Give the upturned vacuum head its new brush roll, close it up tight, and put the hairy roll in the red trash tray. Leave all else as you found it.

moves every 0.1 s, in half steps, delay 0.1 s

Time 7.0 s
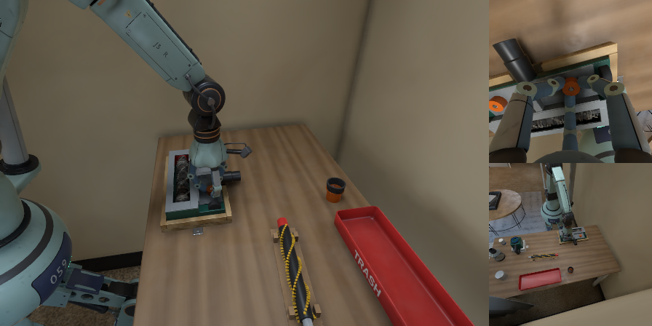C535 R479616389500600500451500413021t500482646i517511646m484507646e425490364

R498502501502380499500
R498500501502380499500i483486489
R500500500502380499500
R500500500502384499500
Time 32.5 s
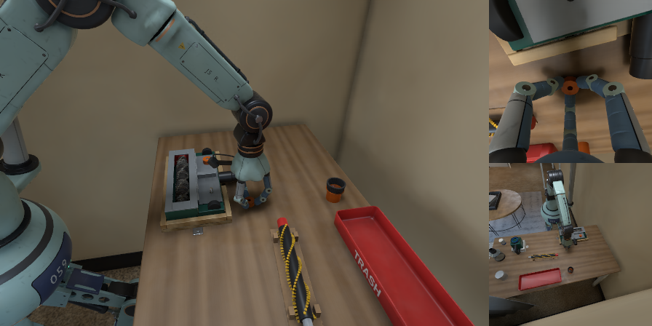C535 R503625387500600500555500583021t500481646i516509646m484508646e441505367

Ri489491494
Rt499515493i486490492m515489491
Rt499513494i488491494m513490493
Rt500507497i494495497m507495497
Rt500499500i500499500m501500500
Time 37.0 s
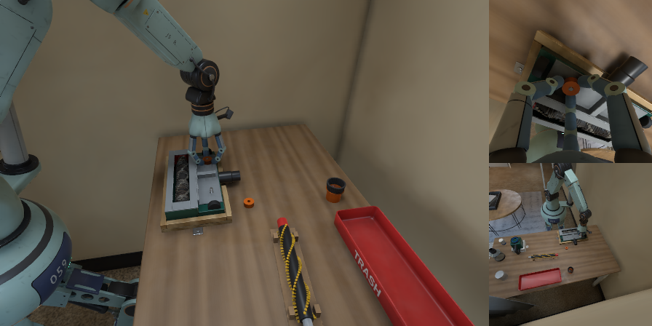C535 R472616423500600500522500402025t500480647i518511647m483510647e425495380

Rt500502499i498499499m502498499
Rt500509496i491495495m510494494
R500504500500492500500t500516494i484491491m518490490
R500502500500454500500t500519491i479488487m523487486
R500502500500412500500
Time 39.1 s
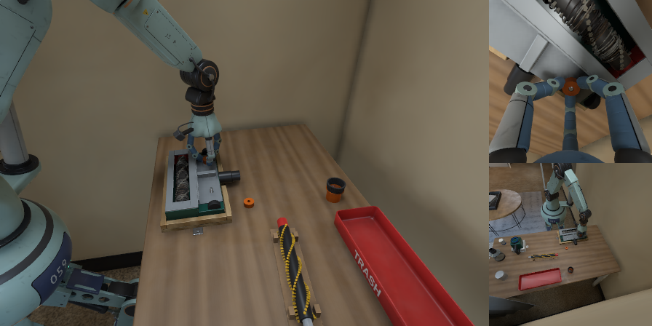C535 R472616423500600500453500589020t500482646i516510646m484508646e425495380

R498500501500390500500
R498500501500388500500
R497498499501390502500
R499498498501388502500
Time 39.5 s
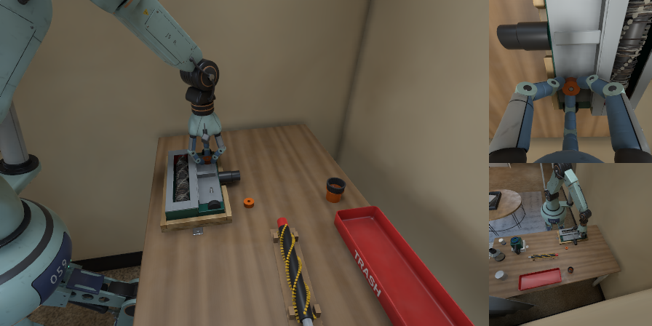C535 R472616424500600500403500525020t500482646i516510646m484508646e425495380

R499500498500390500500
R499498498500394500500
R499498498500436500500
hold
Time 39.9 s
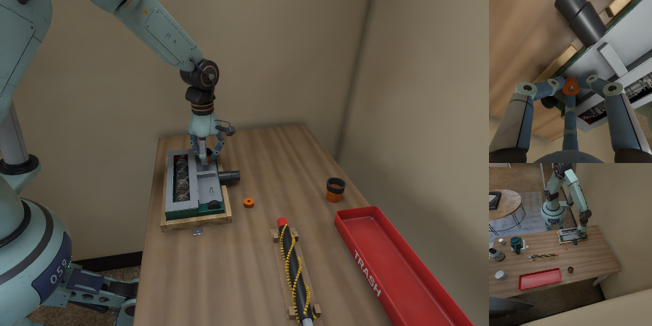C535 R472616424500600500411500455020t500482646i516510646m484509646e425495380

R499500498500498500500
Ri481485488m524492487
Rt500513494i485489491m518493491
R501498497t500504498i495496497m506498497
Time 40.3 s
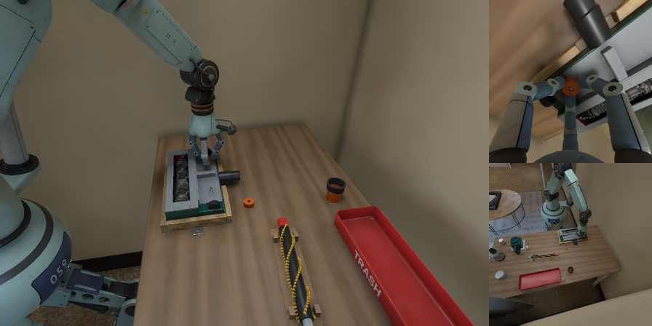C535 R472616424500600500416500446020t500482646i516510646m485509646e425495380

R501496497t500499500i501501500m499500500
Rt500497500i502502500m497501500
R500496500500508500500t500496500i504503500m496502500
R500492500500550500500t500494500i505503500m495504500
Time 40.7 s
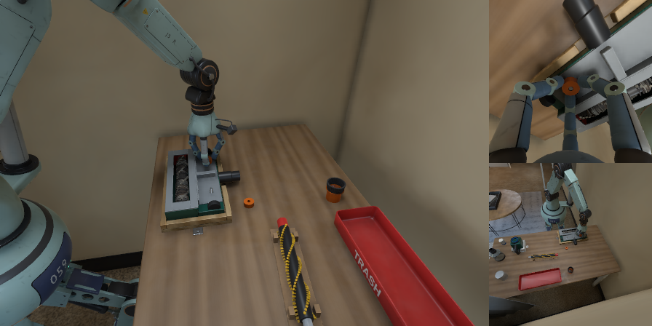C535 R472616423500600500415500447026t500479647i518511646m482510647e425495379

R501488502500596500500i504502500
R501492502499614498500
R500496500497618499500i501500500
R500498500498618501500
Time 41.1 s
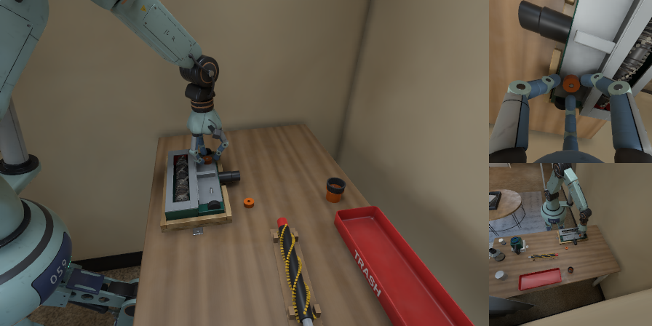C535 R472614423500600500401500515036t500474647i522513646m477513647e424494379

R500500500500618500500
R500500500499620498500
R500500500499618498500
R500500500500616500500
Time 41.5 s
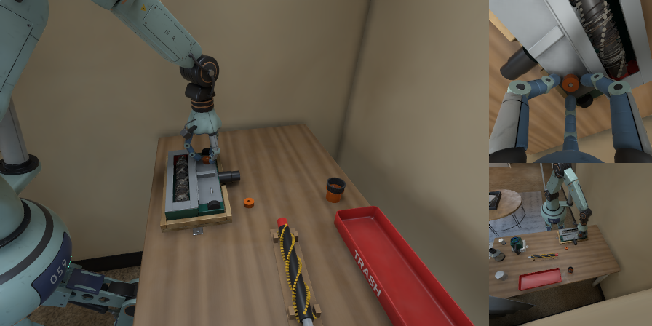C535 R472614423500600500450500587036t500474647i522513646m477513647e424494379

R500500500500618500500
R500500500500618500500
R500500500500616500500
R500500500497616499500
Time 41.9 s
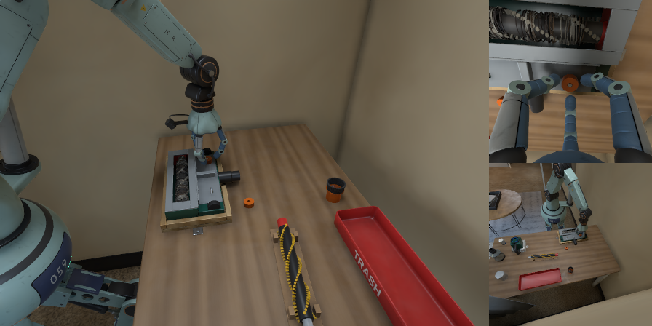C535 R472614423500600500536500593036t500474647i522513646m477513647e424494379

R500500500497620499500
R500500500500620500500
R500500500500620500500
R500500500499618498500
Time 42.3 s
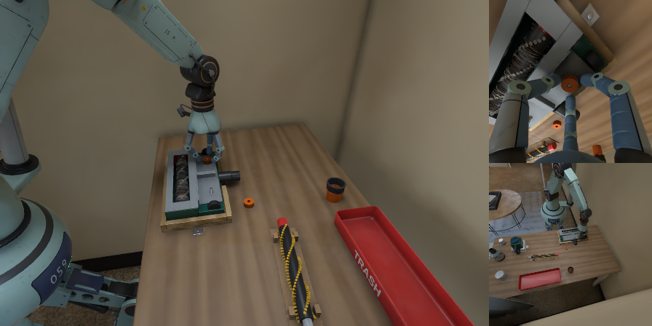C535 R472614423500600500596500529036t500474647i522513646m477513647e424494379

R500500500499618498500
R499504498499618498500
R499506498500620500500
R500508500500616500500
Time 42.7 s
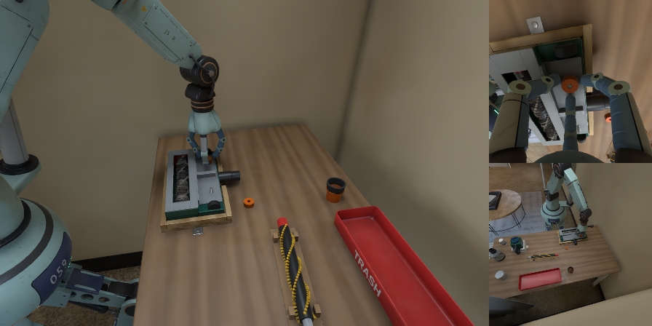C535 R472614423500600500583500444036t500474647i522513646m477513647e425494379

R500510500499620498500
R500508500499618498500
R500504500499608498500
R500502500500568500500
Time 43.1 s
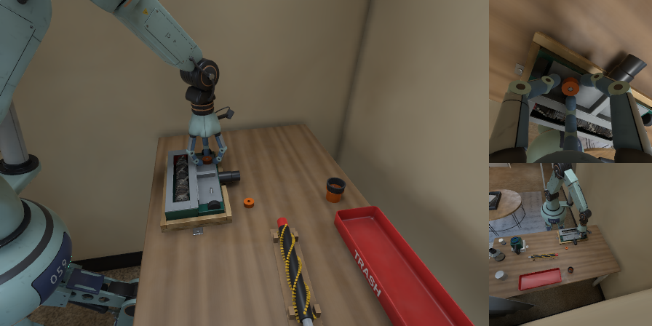C535 R472616423500600500518500402036t500474647i522513646m478514647e425495379

R498502501500524500500m497499500
Rm496499501
Rm495499501
R498502501500498500500t500505500i496498500m500497501
R497502502500496500500m501497501
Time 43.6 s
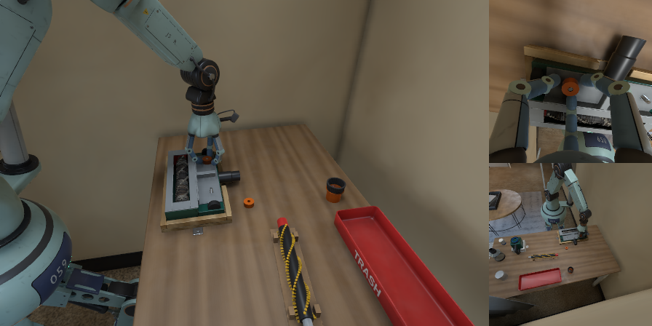C535 R472616423500600500487500401034t500474647i522513646m481513646e425495380

R497502502500494500500t500505500i496497500m502497501
Rt500505500i496497500m497500501
Rt500505500i496497500
Rt500505500i499500500
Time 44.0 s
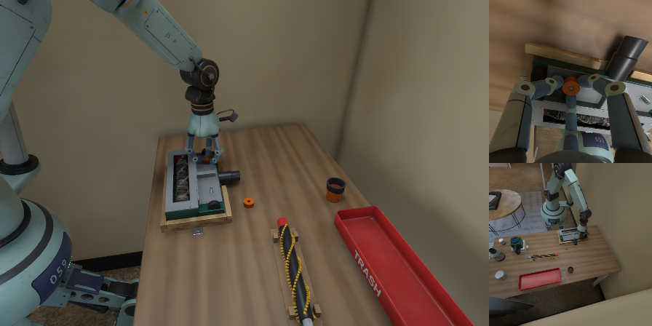C535 R472616423500600500490500400025t500480647i519511647m483511646e425495380

R498502501500490500500t500503499i496498498m503497499
R498502501500450500500t500509495i488493493m512492494
R500502500502406499500t500515492i480487488m520488489
R500500500503386501500t500516491i479486487m521488487
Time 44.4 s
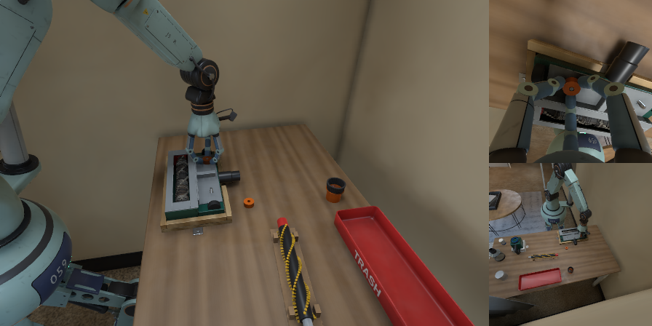C535 R472616424500600500498500400023t500482647i517511647m482511646e425495380

R500498500501382502500m521489488
R501498502500382500500
R501498502500382500500m521490488
R501498502501382502500
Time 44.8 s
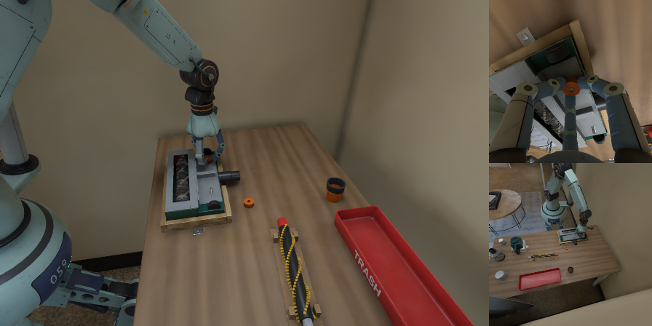C535 R472616423500600500581500441021t500483646i516511646m483509645e425495380

R501498502501384502500
R501498502503382501500i481486488m522491488
R501498502503380501500
R501498502501382502500
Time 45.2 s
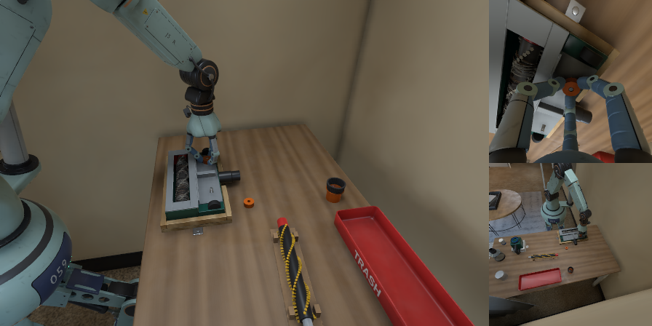C535 R472616423500600500596500527021t500483646i516511646m483509645e425495380

R499498503500382500500
R499498503500382500500
R499498503501384502500
R499498503501384502500m522492489
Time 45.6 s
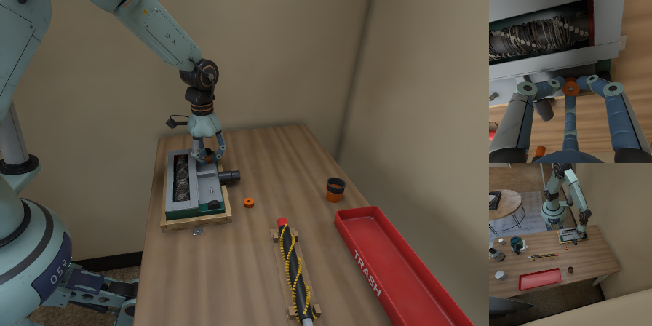C535 R472616423500600500539500592021t500483646i516510646m483509645e425495380

R498498504500382500500
R497498502500382500500
R497498502501382502500
R498498501501384502500
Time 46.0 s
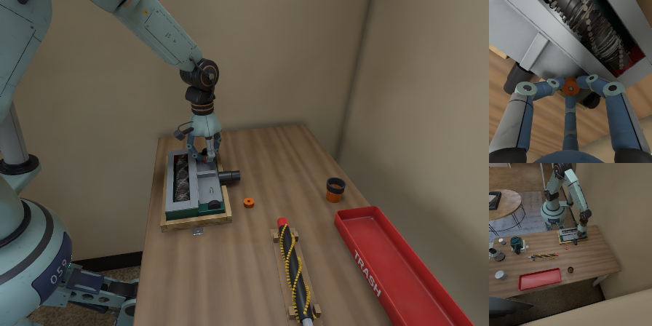C535 R472616423500600500452500588021t500482646i516509646m484509645e425495380

R498498501501382502500
R497498499501382502500
R497500499500380500500
R497498499500382500500
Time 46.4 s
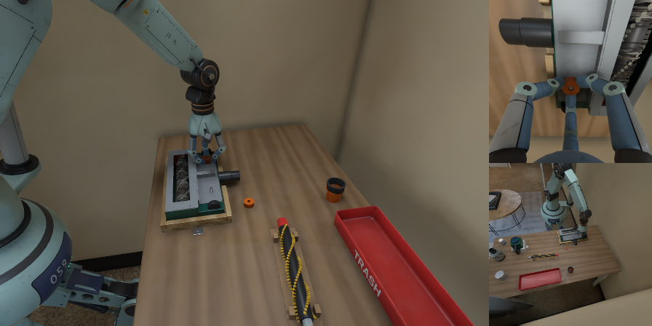C535 R472616424500600500402500519021t500482646i517509646m485510645e425495380

R499498498501390502500
R500500500501432502500
hold
R499498498500496500500t500514493i482490490m517494491
